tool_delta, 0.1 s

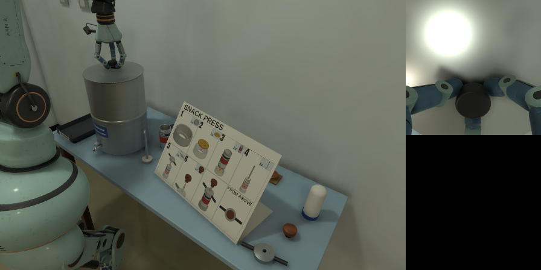R -323 372 1006, 1 100 1, 77 -1 64, 25, tips 0 -21 145, 18 11 145, -17 9 144. Base. Camera 727, 2 56 83, 100 -4 0

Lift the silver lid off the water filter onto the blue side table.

R500500494500500500485t500525486i469482477m530483479 B500500500
